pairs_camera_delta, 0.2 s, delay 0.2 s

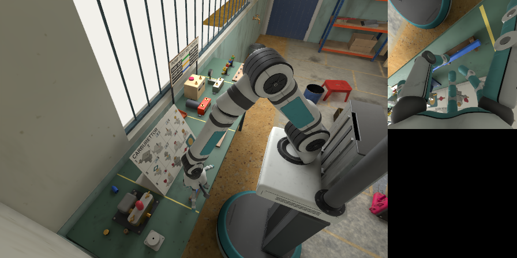R 13 269 945, 8 57 82, -91 -30 30, 28, tips 0 -22 147, 113 -37 129, 13 17 146, -13 18 146, -112 -37 129. Base. Camera 935, -1 -68 -73

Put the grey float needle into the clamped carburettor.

position x=+0 y=-9 z=-10 rotation rx=+0.0 ry=+0.1 rz=-0.1 grip=+1 index index_x=-1 index_y=+1 index_z=+0 middle middle_x=+1 middle_y=+1 middle_z=+0 ring ring_x=+0 ring_y=+0 ring_z=+0 little little_x=+0 little_y=+1 little_z=+0
